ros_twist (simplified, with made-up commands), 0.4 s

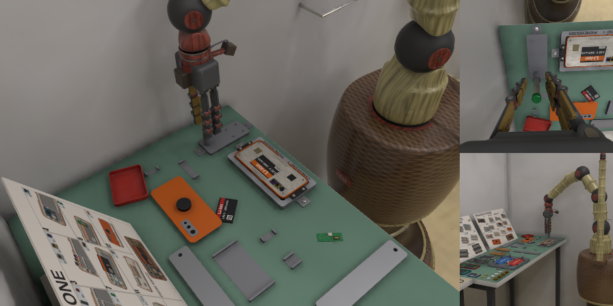R 550 -145 927, -1 1 -100, -12 99 1, 44. Base. Camera 843 512 1567, -33 -61 -72, -86 51 -4

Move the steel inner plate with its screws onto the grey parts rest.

twist: {linear: {x: -0.119, y: 0.025, z: -0.009}, angular: {x: 0.06, y: 0.30, z: -0.94}}
gripper: {position: 0.077}
cmd_vel: {linear: {x: 0.000, y: 0.000}, angular: {z: 0.000}}
